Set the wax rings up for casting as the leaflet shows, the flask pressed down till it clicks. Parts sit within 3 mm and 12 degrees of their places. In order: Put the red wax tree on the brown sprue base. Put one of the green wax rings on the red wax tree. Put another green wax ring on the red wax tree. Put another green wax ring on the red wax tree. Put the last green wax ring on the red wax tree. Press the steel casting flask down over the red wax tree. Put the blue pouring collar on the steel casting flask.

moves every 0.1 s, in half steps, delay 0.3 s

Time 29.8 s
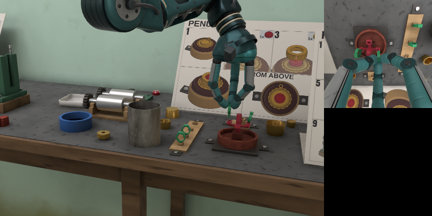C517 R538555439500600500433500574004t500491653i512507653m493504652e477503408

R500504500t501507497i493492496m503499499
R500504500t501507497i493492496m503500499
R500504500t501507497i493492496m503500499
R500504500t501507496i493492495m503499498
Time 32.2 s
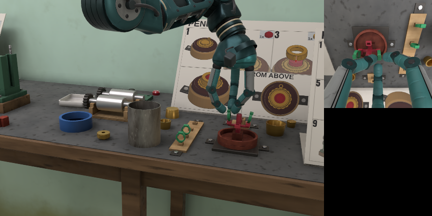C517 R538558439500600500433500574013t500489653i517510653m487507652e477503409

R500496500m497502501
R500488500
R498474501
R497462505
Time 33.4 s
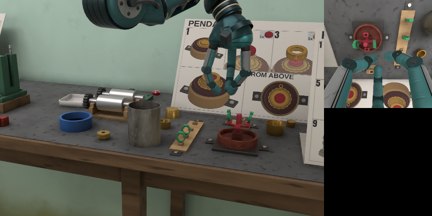C517 R536548442500600500433500574019t500489653i520512653m483510653e477502411

R456514503500476500500
R453524503500470500500
R453530503500466500500m500500501
R454534504500464500500m500500501
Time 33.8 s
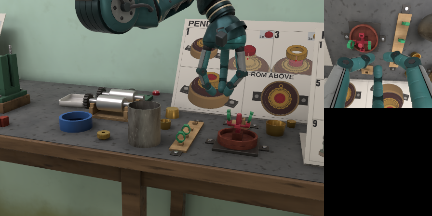C517 R532549442500600500427500568021t500483653i517510653m484509652e474504409

R457536505500466500500
R457540505501468502500
R466550503501474502500
R477556501502482499500
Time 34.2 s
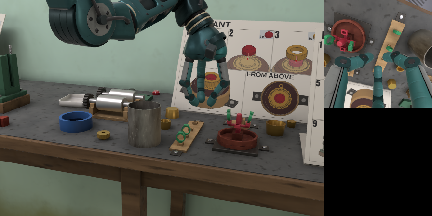C517 R521556443500600499412500547022t500481653i517510653m483510653e464509403

R490548501
R498536501
R501518502500500500500
R500504500
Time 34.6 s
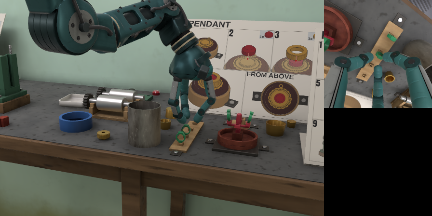C517 R515567443500600500405500531022t500481653i517510653m483510653e458512397

R500500500
hold
Rt500504500i497498500m503498500
Rt500506500i495497500m505497500
Rt500506500
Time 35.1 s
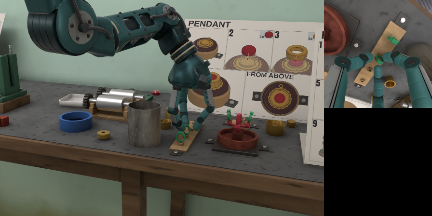C517 R515570444500600500405500531022t500481653i517510653m483510653e458512397

Rt500506500i495497500m505497500
Rt500506500i495497500m505497500
Rt500506499i495497499m505497499
Rt500502499i498499499m503499499
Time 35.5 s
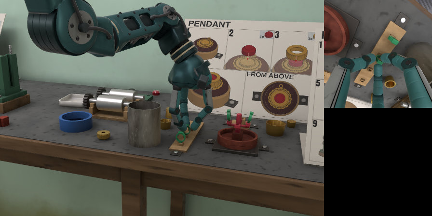C517 R515570444500600500405500531012t500486653i513507653m487507653e458512397

Rt500504497i493496496m507496496
R500498500t500506497i491495495m509495495
R500482500t500505497
R504462499t500504498
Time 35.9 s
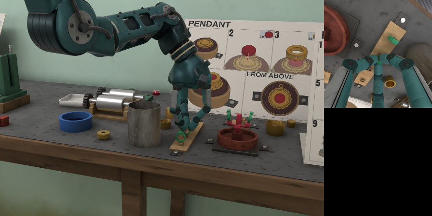C517 R515570444500600500405500531007t500490653i511506653m489506654e458512397

R516444497
R533432496
R555434493
R572444492
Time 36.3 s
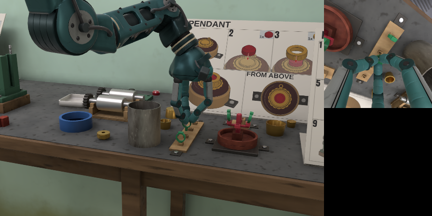C517 R516564443500600500405500531005t500492652i510506653m490506653e458512397

R584462492
R589478491
R582496489
R568512490t500503499i491496495m509496495
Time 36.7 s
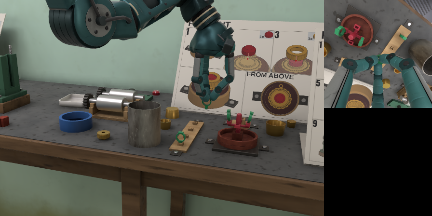C517 R529551442500600500405500531005t500492652i510506653m490506653e465509401

R537526495
R510532499i491496495m509496495
R498520501i491497495m509497495
R498506501i491497495m509497495
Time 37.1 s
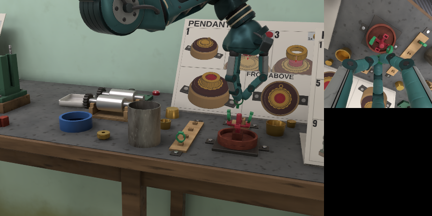C517 R545551440500600500405500531005t500492652i510506653m490506653e477504406

Ri491497495m509497495
Ri491497496m509497496
Ri491497496m509497496
R502504499i491497496m509497496
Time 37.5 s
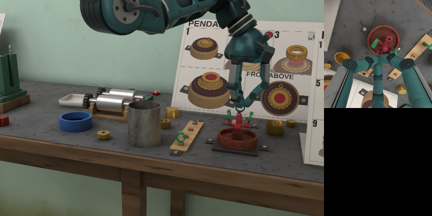C517 R545555441500600500405500531004t500492652i510506652m490506653e477504406

R503508497i491497495m509497495
R503508497i491497495m509497495
R502506499i491497496m509497496
R500504500i491497496m509497496
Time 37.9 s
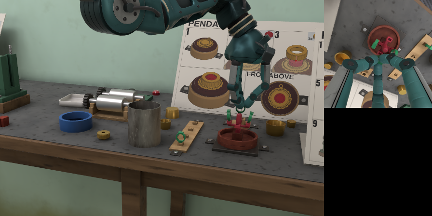C517 R546556440500600500405500531005t500492652i510506653m490506653e477504405

R500504500i491497496m509497496
R500504500i491497496m509497496
R500504500i491497496m509497496
R500504500i491497496m509497496
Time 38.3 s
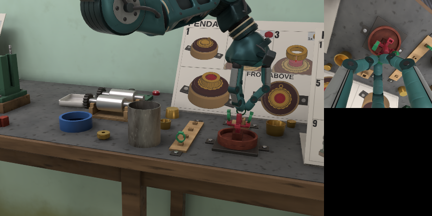C517 R546557440500600500405500531005t500492652i510506652m490506653e477504405

R499504498i491497495m509497495
Ri491497495m509497495
Ri491497495m509497495
Rt500502499i491497496m509497496
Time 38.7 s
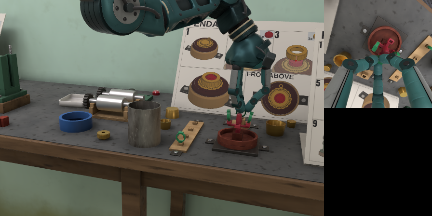C517 R546558440500600500405500531005t500492652i510506653m490506653e477504405

Ri491497496m509497496
Ri491497496m509497496
Rt500498500i499500499m501500499
Ri502501500m498501500
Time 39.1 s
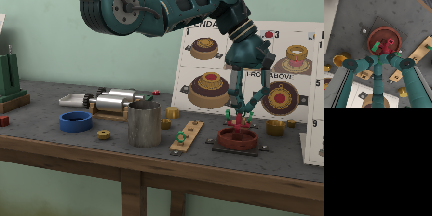C517 R546558440500600500405500531005t500492652i510506652m490506652e477504405

Rt500498500
Rt500498500i502501500m498501500
Rt500497500m498501500
Ri500500499
